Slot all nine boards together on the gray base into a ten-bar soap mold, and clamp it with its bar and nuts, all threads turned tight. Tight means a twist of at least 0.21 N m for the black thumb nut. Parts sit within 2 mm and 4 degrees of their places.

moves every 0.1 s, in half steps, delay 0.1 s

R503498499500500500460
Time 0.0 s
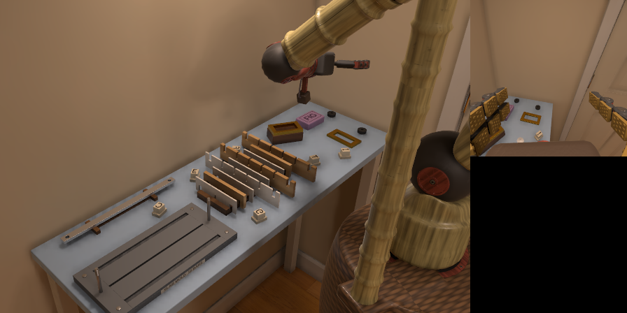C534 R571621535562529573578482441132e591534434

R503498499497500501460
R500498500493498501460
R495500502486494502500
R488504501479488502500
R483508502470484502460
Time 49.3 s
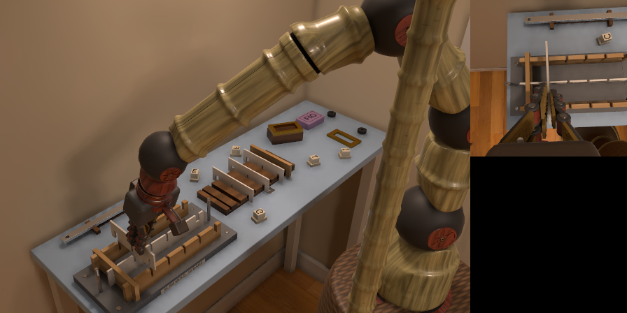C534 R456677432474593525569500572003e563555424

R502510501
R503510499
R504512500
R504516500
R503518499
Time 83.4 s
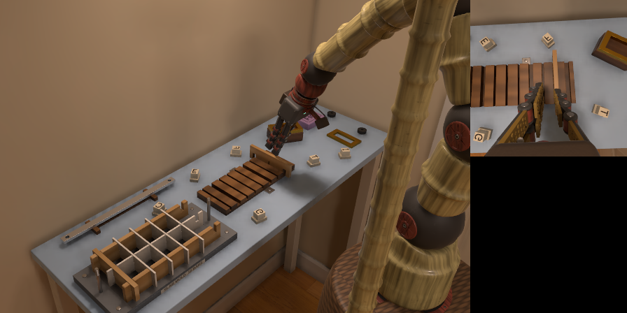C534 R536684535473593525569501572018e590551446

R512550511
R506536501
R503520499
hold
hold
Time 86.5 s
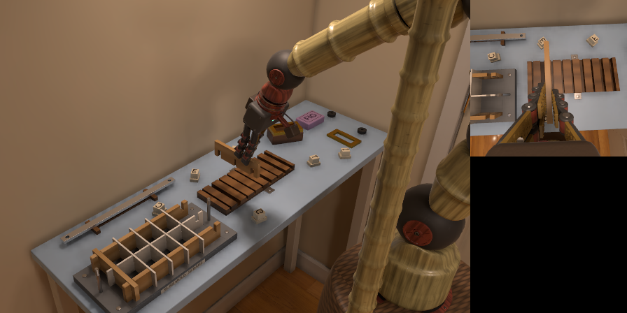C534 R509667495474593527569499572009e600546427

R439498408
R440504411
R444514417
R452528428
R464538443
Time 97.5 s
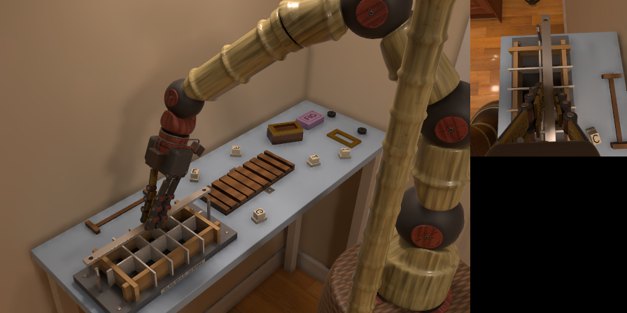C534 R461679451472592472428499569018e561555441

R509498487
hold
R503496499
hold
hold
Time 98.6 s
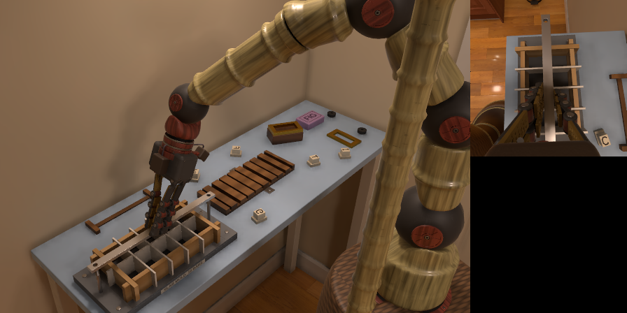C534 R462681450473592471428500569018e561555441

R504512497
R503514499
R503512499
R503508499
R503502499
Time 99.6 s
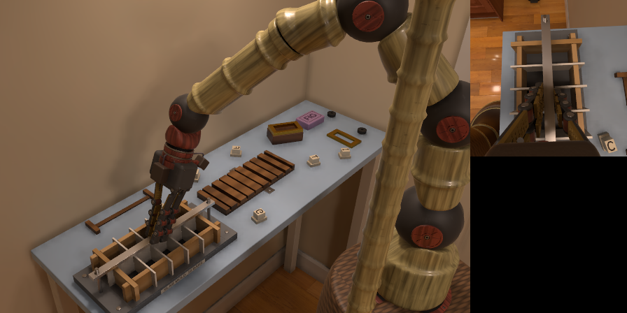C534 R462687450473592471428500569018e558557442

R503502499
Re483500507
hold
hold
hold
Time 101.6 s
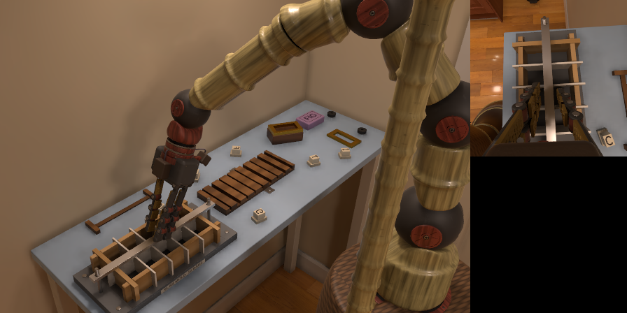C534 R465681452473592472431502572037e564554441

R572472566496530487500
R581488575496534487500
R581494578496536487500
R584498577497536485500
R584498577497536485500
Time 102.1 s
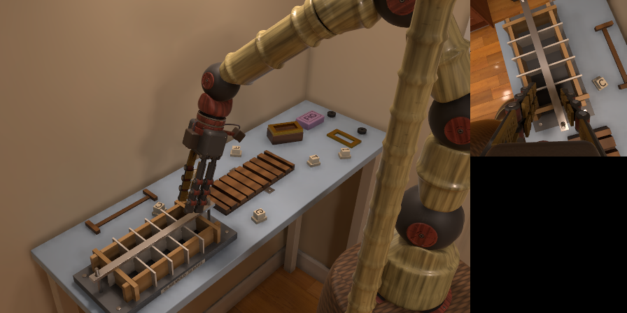C534 R484676470475594475455512588044e575550443

R582498576497536485500
R584498577497536485500
R583498579498538486500
R585500580498538486500
R586500578498536486500
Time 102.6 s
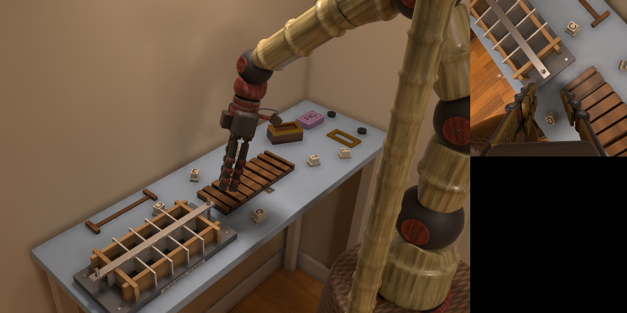C534 R505676491479595479488519597044e581549445

R586500578498536486500
R584498577500538487500
R583498579500538487500
R583498579500538487500
R583498579500538487500
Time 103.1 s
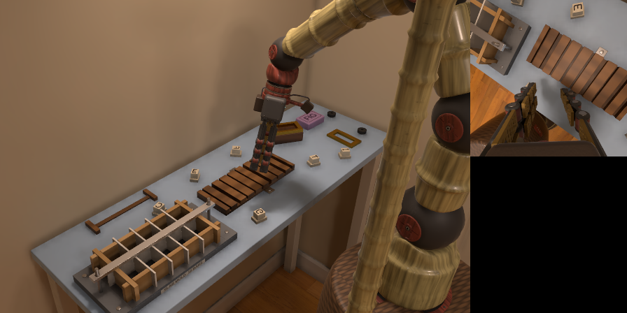C534 R527676511483597483523521595044e585549451

R583498579500538487500
R586498578501538489500
R585498580501538489500
R586498578501538489500
R583498579501538489500
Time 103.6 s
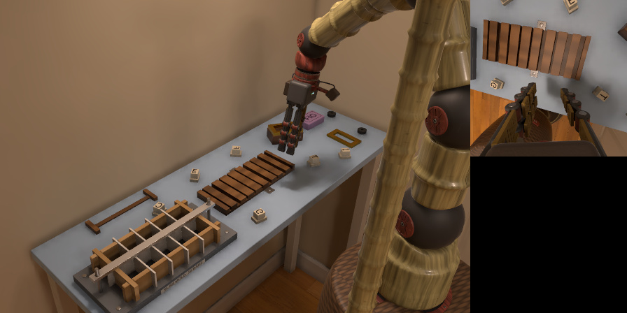C534 R548676532487598487556518581044e588551459

R584498577501538489500
R583498579503538490500
R583498579503538490500
R584498577503538490500
R584498577503540490500
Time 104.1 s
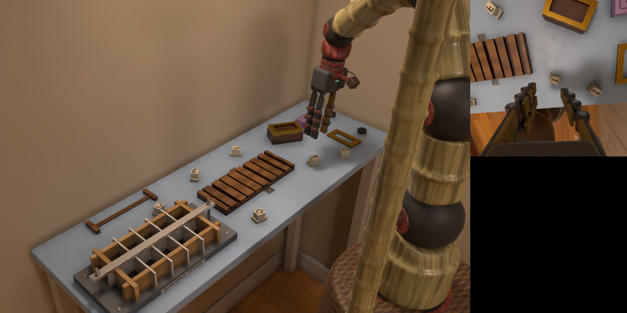C534 R569676552491599491581513557044e592554470

R583498579505540491500
R583498579505538491500
R584498577505538491500
R584500577504538493500
R581500578505538494500
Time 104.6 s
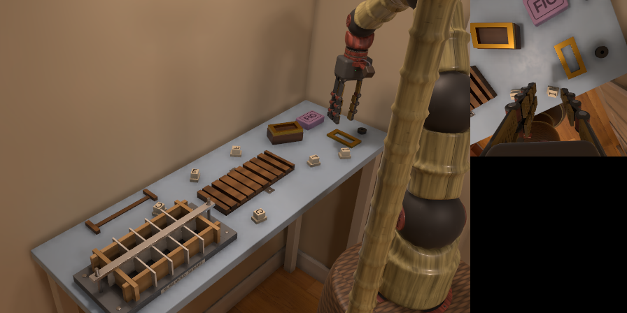C534 R591676573495600495596506526044e598560483

R580504577505538494500
R572520566505534494500
R561540556505530494500
R545554543505522496500
R530560529504516497500
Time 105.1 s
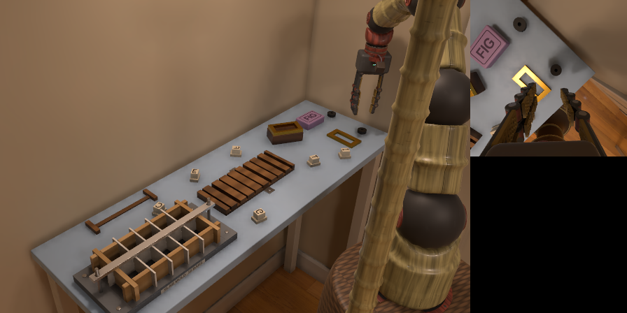C534 R610683590498600499600501496044e604569497

R515548514
R506528505503504499500
hold
R500500496501500498500
hold
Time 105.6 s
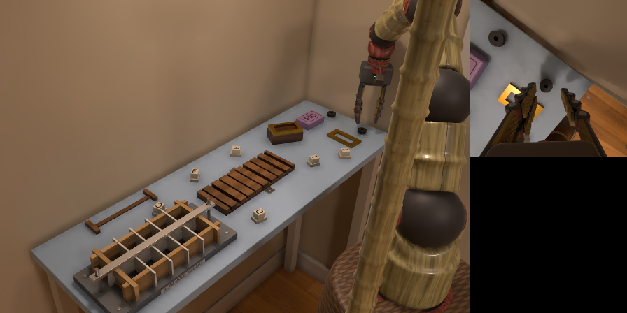C534 R613692594499600500599501490044e605573500

R498498499
hold
hold
R497496496
R496494495
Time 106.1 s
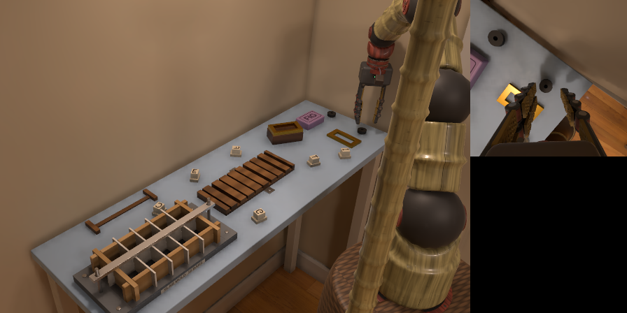C534 R613692594500600500600500490044e605573501

hold
hold
hold
R497504501
R495512502
R495524502500502500500
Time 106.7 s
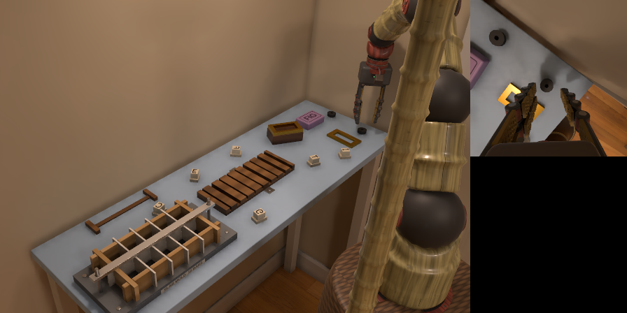C534 R612693594500600500600500490044e605574501

R496530500
R496532498
R498528499
R499520497
R500510496
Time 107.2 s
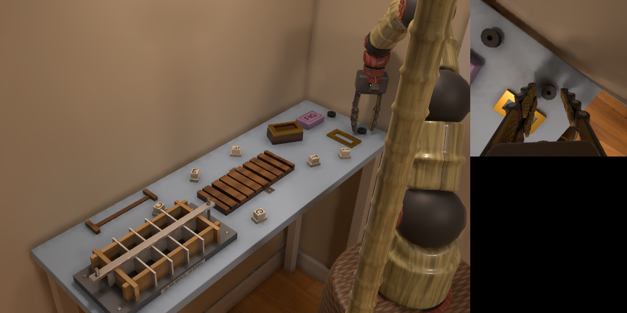C534 R612701595500600500599500490044e605577505

R499502497
hold
R499496497
hold
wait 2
R499496497500500500460
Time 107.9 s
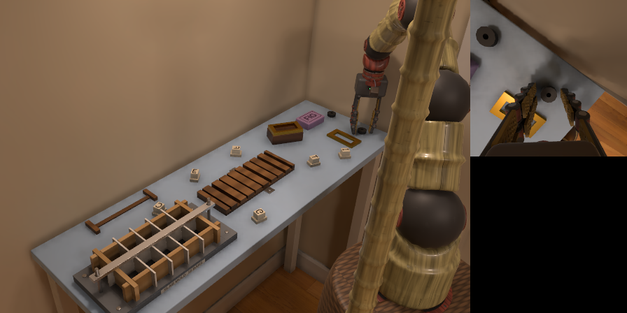C534 R612702594500600500599500489044e605577505

R499496497500500500460
R499496497500500500460
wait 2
R499496497502500501461
hold
R499496497501500498500
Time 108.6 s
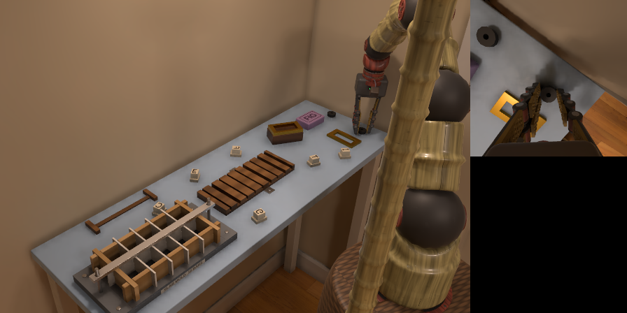C534 R612702594499600500599501489029e605577504

hold
R498496499500500500500
R499490497
R501478498
R496458494500498500500
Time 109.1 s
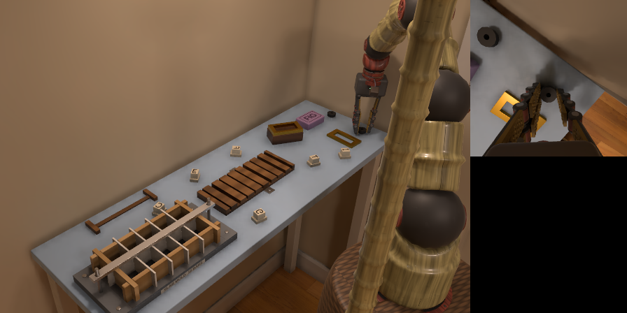C534 R612700595500600500599500489028e605577504

R490436488500492500500
R475432474500478500500
R456446455500458500500
R436468436498440499500
R423480427498428499500
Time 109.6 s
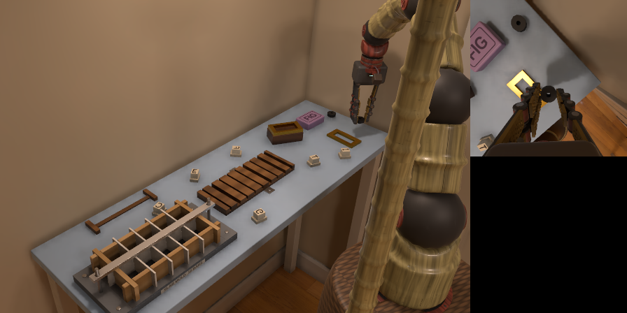C534 R603688586500600500598500518028e601567493

R417486421500424500500
R418488419500422500500
R419490418497422501500
R416490419497422501500
R415488420499422502500
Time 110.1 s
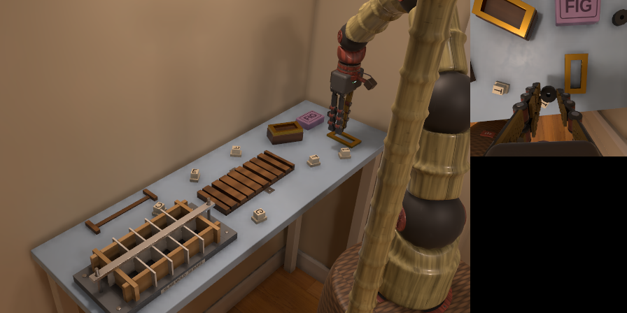C534 R581685566500600500563500578028e592558478

R418488419499422502500
R418488419497422501500
R418490419497422501500
R418490419499422502500
R418490419499422502500
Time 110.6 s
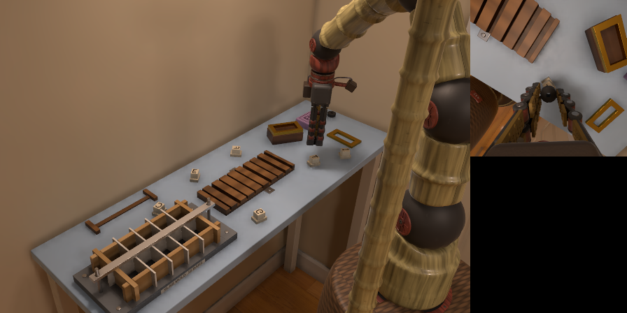C534 R559683545500600500496500600028e587553463

R418488419499420502500
R417490421497420501500
R417490421497422501500
R419490420497422501500
R419488420499422502500
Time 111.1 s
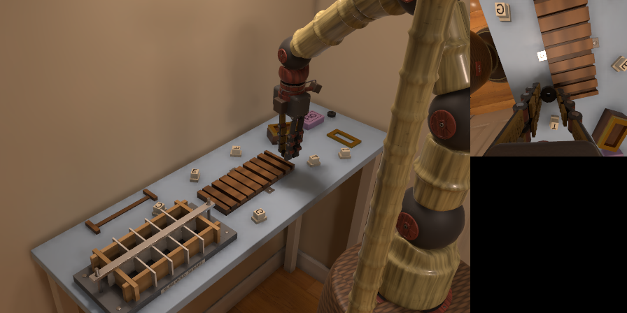C534 R537681524501600500431500572028e583550452

R419488420498422504500
R418488419496422503500
R417488421497422501500
R417488421499422502500
R419488422498420504500
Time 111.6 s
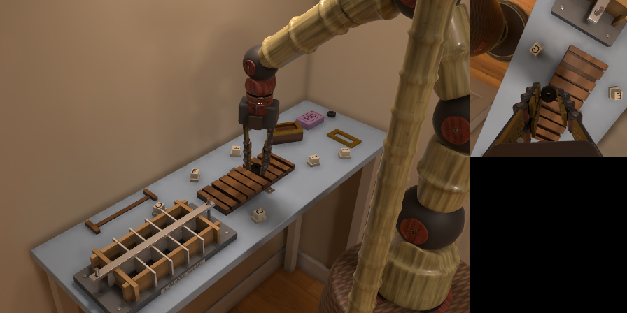C534 R515679503501600501400501509028e579550445

R419488420496420503500
R419488420497422501500
R422492424499426502500
R429494432499432502500
R446498448496448503500
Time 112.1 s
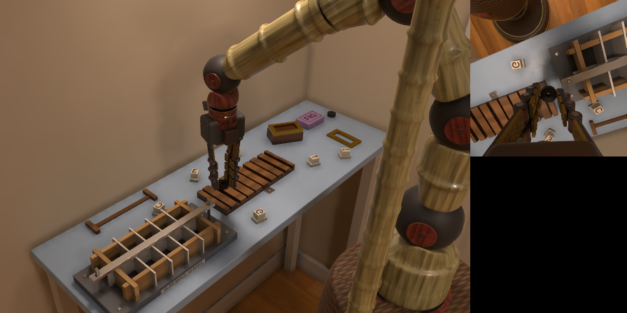C534 R495677483501600501418501443028e572550441

R466500469496470503500
R487502486499486502500
R497498496
R501496498
hold
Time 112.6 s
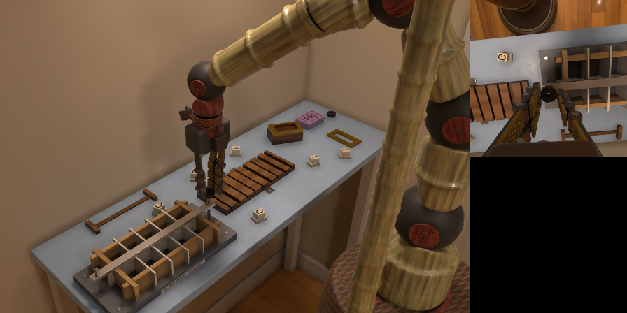C534 R490678479500600500427500432028e570551441

hold
hold
hold
R504496500
hold
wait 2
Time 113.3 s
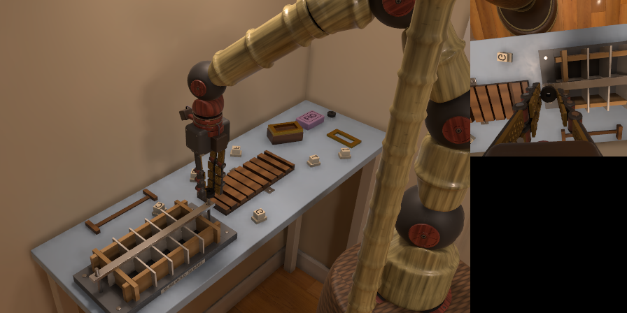C534 R490678479500600500427500432028e570551441

R502502501500496500500
R502506501499494502500
R503508499499494502500
R505504498500492500500
R504502500500492500500
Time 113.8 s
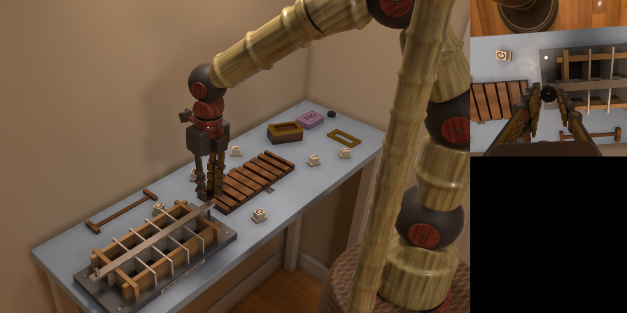C534 R490680479500600499430499428028e569551441

R502500501500494500500
R502498501500494500500
R501498498500492500500
R501504498502492501500
R503508499502494501500
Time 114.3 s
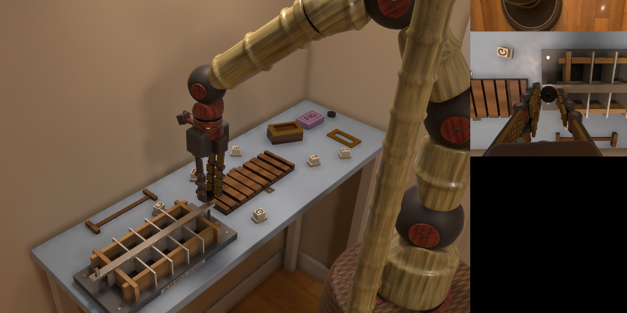C534 R490681479500600500435500424028e568552442

R504510500500496500500
R503508499
R503504499
hold
hold
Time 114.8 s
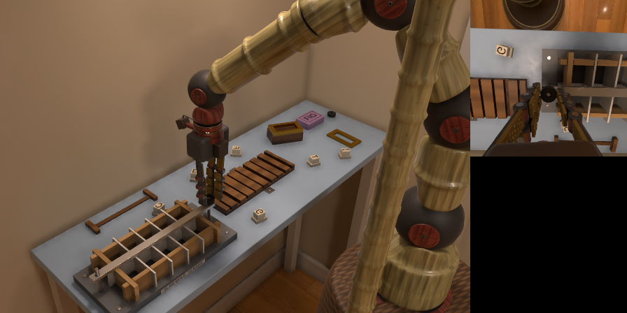C534 R490683479500600500437500423028e567552442

R503500499500550500500
R503500499500598500500
R503500499500620500500
R503500499500622500500
R503500499500624500500
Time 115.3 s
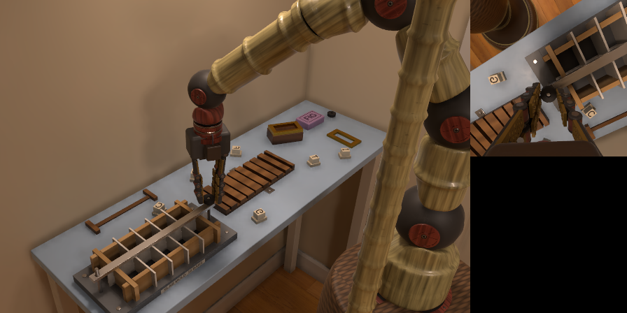C534 R490683479500600500401500489028e567552442

R503500499500624500500
R503500499499622502500
R503500499499622502500
R503500499500624500500
R503500499500624500500
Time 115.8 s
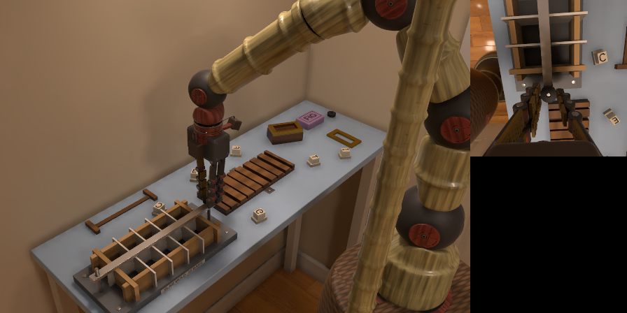C534 R490683479500600500446500584028e567552442

R503500499500624500500
R503500499500622500500
R503500499499622502500
R503500499499624502500
R502500501498624499500
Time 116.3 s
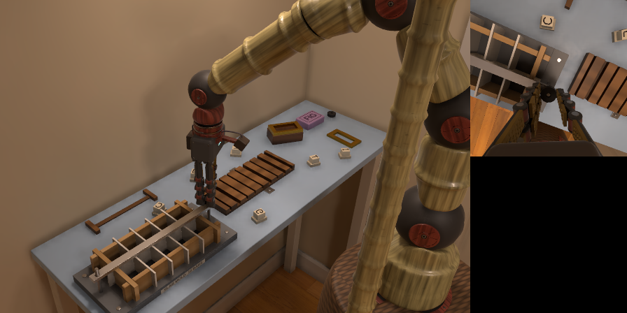C534 R490683479500600500551500586028e567552442

R502500501498622499500
R502500501500622500500
R503500499502624501500
R503500499502624501500
R502498501500624500500
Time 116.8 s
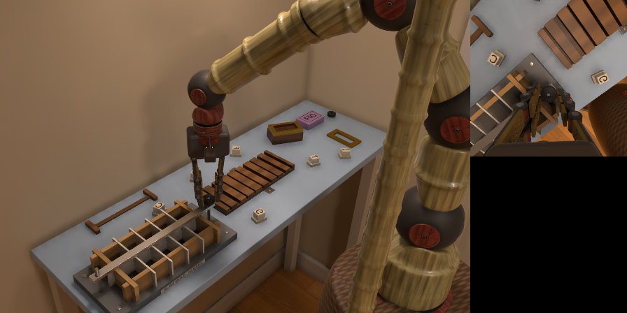C534 R490683479500600500600500492028e567552442

R502498501500622500500
R503498499500622500500
R503498499500624500500
R503498499500624500500
R503498499500622500500
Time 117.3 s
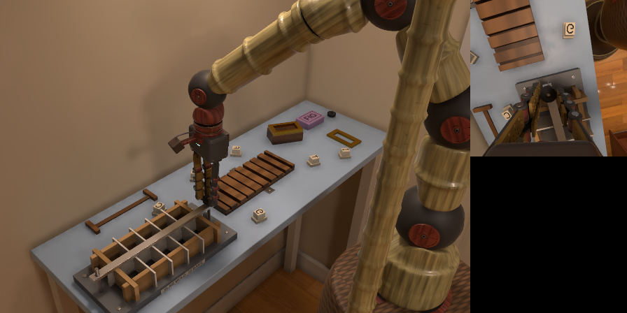C534 R490683479500600499537500407028e567552442

R503498499500612500500
R503498499500572500500
R503498499500528500500
hold
hold
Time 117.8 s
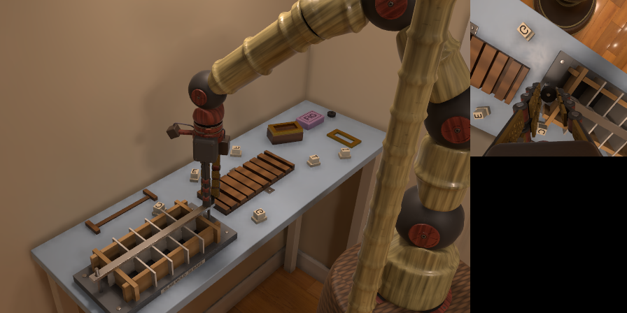C534 R490683479500600500484500401028e567552442

R503498499500498500510
R502498501500496500509
R502498501500490500500
R503498499500476500500
R503496499500440500500
R504496497500404500500
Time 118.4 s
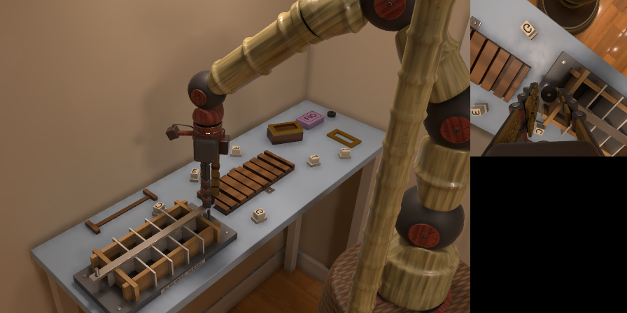C534 R490683479500600500498500400037e567553442

R503496499500384500500
R503496499500380500500
R503496499500380500500
R503496499499380502500
R503496499499380502500
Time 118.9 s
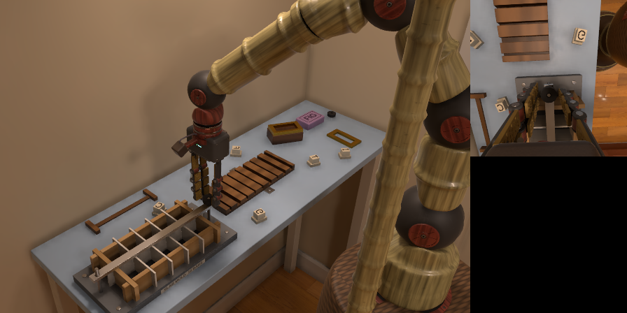C534 R490683479500600500586500448037e567553442

R503496499502382501500
R503498499502382501500
R503498499500380500500
R503496499500380500500
R503496499500380500500
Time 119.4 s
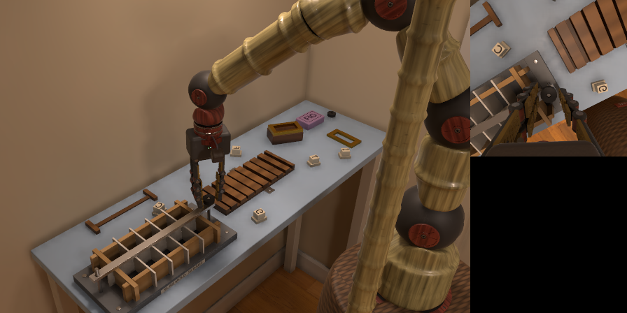C534 R490683479500600499586500552037e567553442

R503496499502380501500
R503498499502380501500
R503496499500382500500
R503496499500382500500
R502496501500380500500
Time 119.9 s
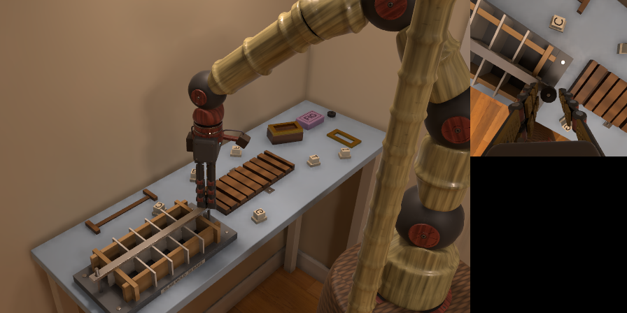C534 R490683479500600499494501600037e567553442

R503498499502380501500
R503498499502380501500
R504496497500380500500
R503496499500380500500
R503496499499382502500
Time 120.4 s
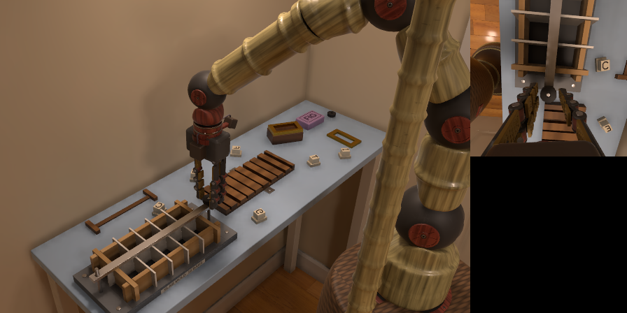C534 R490683479500600499408500540037e567553442

R503496499499382502500
R503496499502380501500
R503498499502380501500
R503498499500388500500
R503496499500428500500
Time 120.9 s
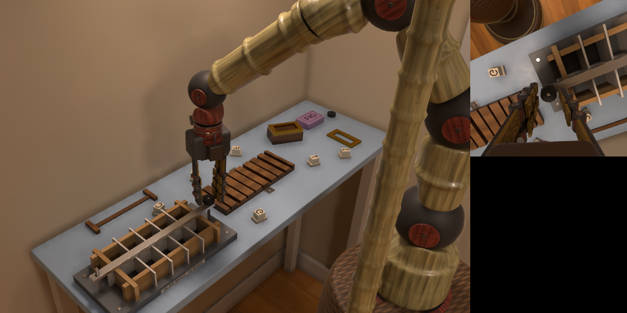C534 R490683479500600500422500438037e567553442

hold
hold
hold
R503496499500502500463
R503496499500504500500
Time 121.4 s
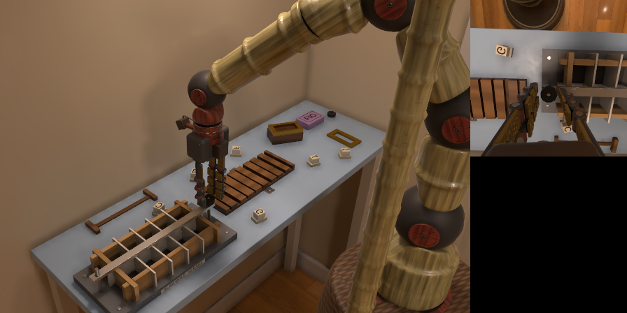C534 R490683479500600500436500423037e567553442

R503496499500508500500
R503498499499516502500
R503498499499554502500
R503496499500594500500
R503496499501616498500
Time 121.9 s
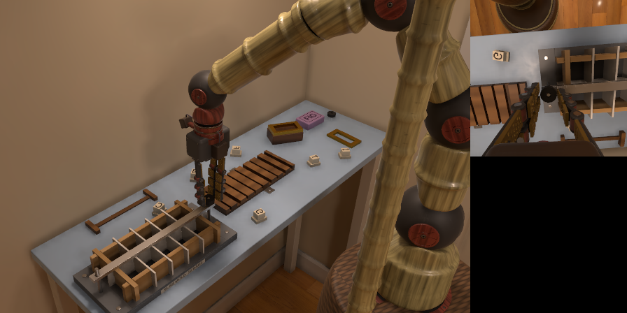C534 R490683479499600499417499444029e567553442

R503496499500620500500
R503496499500620500500
R503496499500620500500
R503496499500620500500
R503496499498622499500
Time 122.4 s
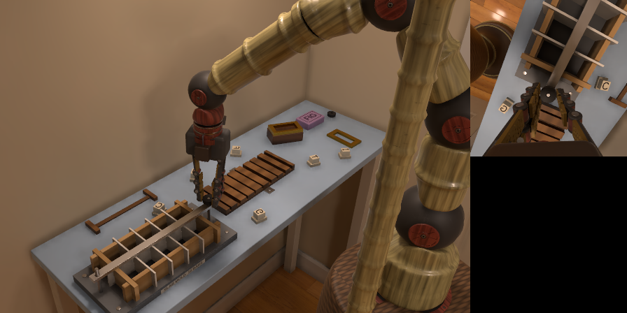C534 R490683479500600500412500547028e567553442

R503496499498622499500
R503496499500620500500
R503496499500620500500
R503496499497620501500
R503496499497620501500
